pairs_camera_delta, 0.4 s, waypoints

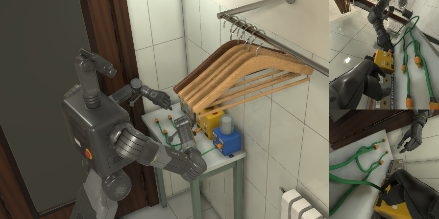R 152 125 2102, 60 49 63, -41 -48 77, 0, tips 15 37 124, 16 57 125, 7 45 63, -10 43 56, -22 42 51. L 19 -6 2245, 66 53 53, -58 -8 81, 19, tips 15 -23 124, 15 -70 125, 6 -44 75, -10 -40 66, -22 -39 60. Base. Camera 2163, -10 -82 -56

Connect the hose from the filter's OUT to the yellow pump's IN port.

R: position x=+24 y=-2 z=+2 rotation rx=-4.9 ry=-3.8 rz=+10.3 thumb thumb_x=+2 thumb_y=+19 thumb_z=-7 index index_x=+3 index_y=-18 index_z=-8 middle middle_x=+0 middle_y=+0 middle_z=+0 ring ring_x=+0 ring_y=-1 ring_z=+0 little little_x=+1 little_y=-1 little_z=+0 | L: position x=+0 y=+0 z=+0 grip=+1 thumb thumb_x=+0 thumb_y=+0 thumb_z=+0 index index_x=+0 index_y=+0 index_z=+0 middle middle_x=+0 middle_y=+0 middle_z=+0 ring ring_x=+0 ring_y=+0 ring_z=-1 little little_x=+0 little_y=+0 little_z=+0 | base forward=+0 left=+0 turn_left=+0.0
